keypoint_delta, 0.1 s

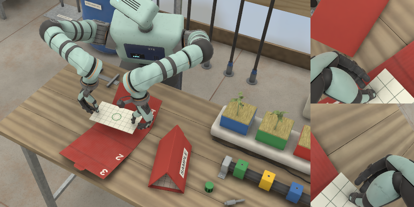R -233 956 910, 43 89 -18, -82 46 34, 12, tips 13 26 104, 18 53 105, 3 48 103. L -68 956 842, -46 87 19, -80 -50 32, 12, tips 13 -26 104, 18 -53 105, 5 -48 103. Base. Camera 1027, 0 71 70, 100 0 0

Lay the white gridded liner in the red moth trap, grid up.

R518524510487504491507494487t500500501i500500500m500491496 L501524481515505511494493515t500499500i500500500m499510496 B500500500
